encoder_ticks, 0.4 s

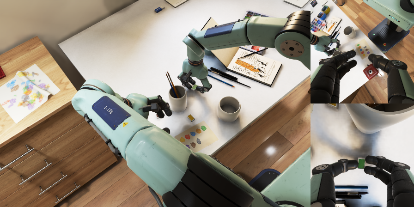R joints -33 63 -27 73 -12 63 -17, 679 -17 17, 0 0 -100, 97 25 0, 15, tips 0 -21 158, 15 17 160, -15 16 160. L joints 15 18 3 94 -18 96 -80, 511 267 260, -15 -55 -82, -80 55 -23, 34, tips 0 29 177, 15 -27 178, -15 -27 178. Torso joints 407. Camera 165 466 975, 49 -26 -83, -60 -80 -10
1674,2759,1746,2880,1917,2765,1860,15,0,-21,158,15,17,160,-15,16,160,2215,2251,2082,3112,1843,3141,1133,34,0,29,177,15,-27,178,-15,-27,178,407

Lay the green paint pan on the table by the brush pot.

1645,2767,1740,2905,1940,2740,1929,1,0,-18,157,15,15,159,-15,13,159,2215,2251,2082,3112,1843,3141,1133,34,0,29,177,15,-27,178,-15,-27,178,406
